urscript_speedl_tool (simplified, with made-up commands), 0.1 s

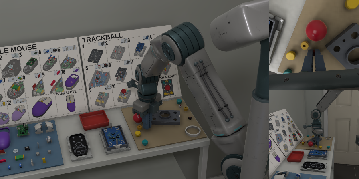R 30 1011 1336, 0 100 0, 68 0 74, 5. Camera 1857, -1 54 84, 100 2 0

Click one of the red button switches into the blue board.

speedl(in_tool([0.010, -0.041, -0.150, 0.00, -0.02, 0.18]), a=5)
rq_move(254)
